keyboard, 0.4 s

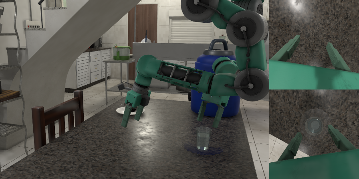R 315 377 1099, -28 95 -15, -45 1 89, 86. L -13 358 1053, -26 95 17, 53 0 85, 88. Base. Camera 1283, 0 21 98, 100 -1 0

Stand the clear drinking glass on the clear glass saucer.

R> d31 r58 w16
